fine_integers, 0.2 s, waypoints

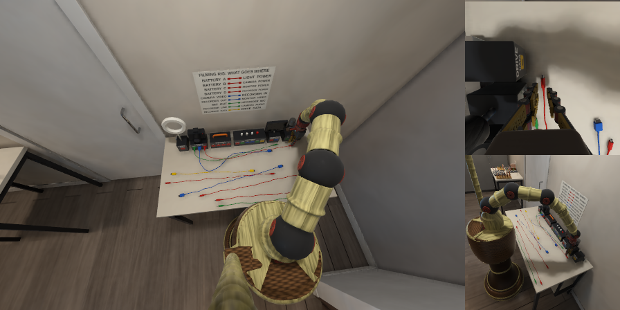R 649 -343 56, 0 -2 -100, -100 -5 0, 19. Base. Head -6 61. Camera 46 179 1052, 48 -5 -88, -11 -99 0
64927,-34264,5571,22637,-21553,288,1902,0,0,0,-1085,10651

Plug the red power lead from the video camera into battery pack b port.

64740,-34225,4469,22732,-21454,273,1900,1,2,1,-1091,10651
